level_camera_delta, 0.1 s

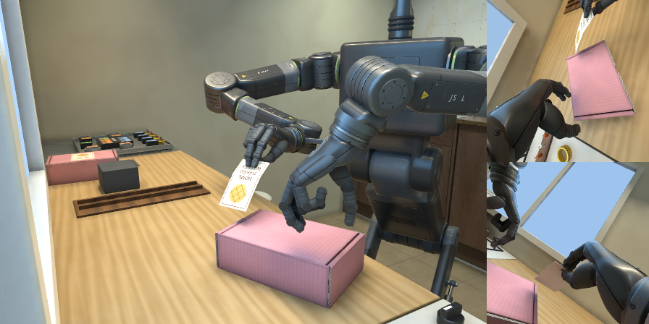R 17 203 786, -55 55 -63, -37 -83 -42, 0, tips 15 42 123, 23 53 124, 7 52 124, -10 43 56, -22 42 51. L 121 244 576, 16 99 -5, 94 -17 -29, 62, tips 15 -8 124, 24 -86 126, 6 -85 125, -10 -40 66, -21 -39 60. Base. Camera 1223, -1 24 97, 100 3 0

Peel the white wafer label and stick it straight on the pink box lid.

R537501452500496501501t502515494i499492496m498489494r500499500l500500500 L500500500500500500499t500500500i500500500m500501500r500500500l500500500 B500500500
